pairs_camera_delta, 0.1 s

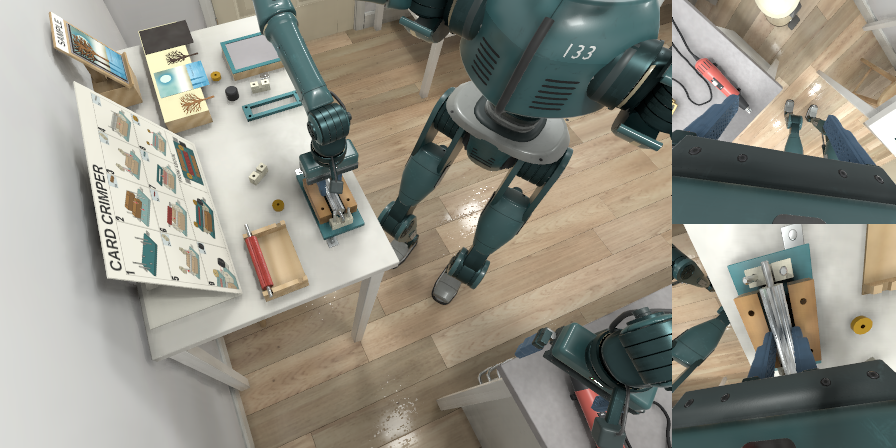R -15 -81 909, -1 46 89, -92 34 -19, 22. L 328 222 598, -1 46 89, -79 -54 27, 110. Base. Camera 832, 1 -46 -89

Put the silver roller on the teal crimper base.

R: position x=+0 y=+1 z=+3 grip=-21 | L: position x=+0 y=+0 z=+0
